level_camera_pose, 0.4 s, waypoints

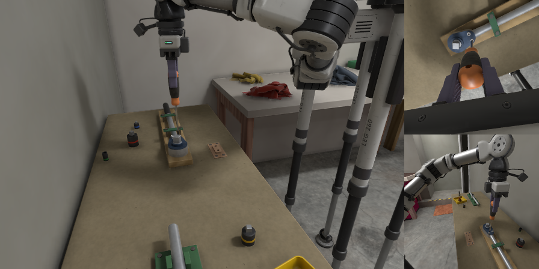R -84 171 695, -2 100 0, 0 0 100, 29. Camera 392, -2 44 90, 100 4 0
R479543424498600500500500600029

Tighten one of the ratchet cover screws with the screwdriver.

R479543424498600499420499560020
